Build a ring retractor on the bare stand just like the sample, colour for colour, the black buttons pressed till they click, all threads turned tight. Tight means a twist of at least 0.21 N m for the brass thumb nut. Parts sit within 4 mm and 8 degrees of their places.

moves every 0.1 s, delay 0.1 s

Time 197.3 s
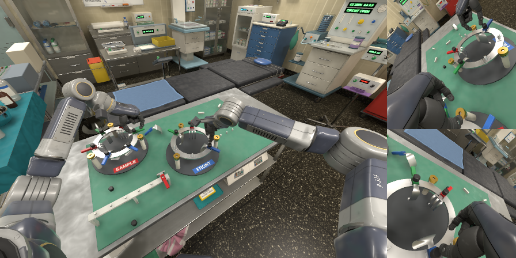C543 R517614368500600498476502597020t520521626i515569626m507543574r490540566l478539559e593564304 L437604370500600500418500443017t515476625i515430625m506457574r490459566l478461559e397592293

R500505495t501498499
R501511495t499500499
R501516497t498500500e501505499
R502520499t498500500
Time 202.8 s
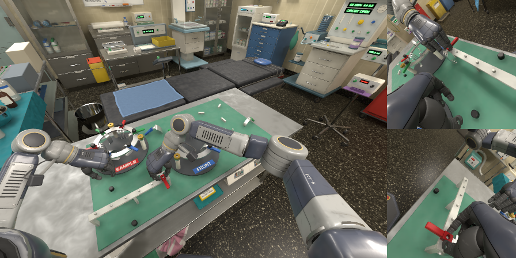C543 R469627327500600501415500448004t515532624i516558625m507544572r490540564l479539557e560579314 L415630325500600500403500476017t515476625i515430625m506457574r490459566l478461559e389605250

Rm500500497r500500497 L500517498
R502499499t502513496m500500497r500500497l500500498
R502488499m500500497r500500497l500500498
R502473500500501500500
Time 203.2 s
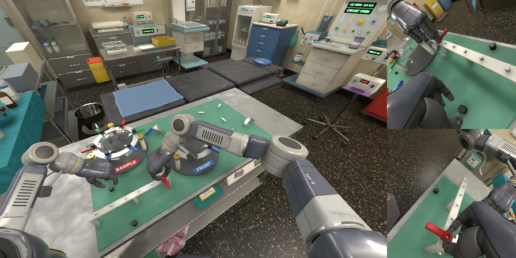C543 R469627327501600500415501448003t515533624i516558625m507544569r490540560l479540555e560578314 L414637324500600500403500476017t515476625i515430625m506457574r490459566l478461559e390607249

R502456504500507500500m500500497r500501497l500501498
R504445510500515500500e508471505
R506449516500523500500m500500497l500501498e514470503
R508460520500530500500r499501499e518474500
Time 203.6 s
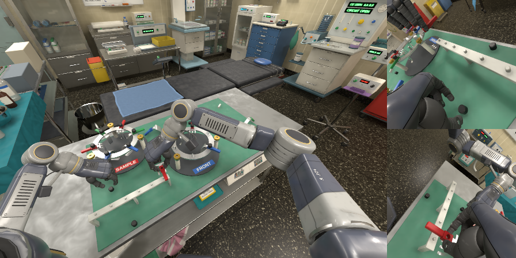C543 R470607330501600500408501462004t515533624i516558625m507544565r491541557l479541552e565567316 L414637324500600500403500476017t515476625i515430625m506457574r490459566l478461559e390607249

R508472522500533500500e519477498
R508481523500533501500m500501498r499501499
R508488523500533501500
R508491523500534500500
